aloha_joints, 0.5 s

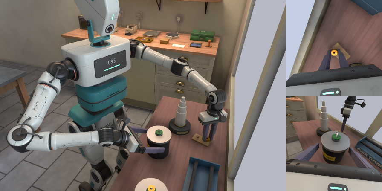R joints 49 55 -73 113 -88 25 -34, 460 -33 87, 31 83 -47, 94 -35 0, 128. L joints 77 18 -79 44 -104 86 -8, 623 215 28, 0 0 -100, -54 -84 0, 28. Torso joints 351. Base. Camera 888 -587 779, -57 63 -53, 74 67 0
[1.344, 0.323, -1.372, 0.762, -1.811, 1.505, -0.142, 0.22, 0.861, 0.956, -1.273, 1.967, -1.529, 0.433, -0.589, 1.00, 0.351, 0.000, 0.000, 0.000]

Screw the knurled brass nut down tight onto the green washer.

[1.345, 0.325, -1.371, 0.766, -1.810, 1.506, -0.142, 0.15, 0.860, 0.866, -1.301, 1.904, -1.620, 0.415, -0.528, 1.00, 0.351, 0.000, 0.000, 0.000]
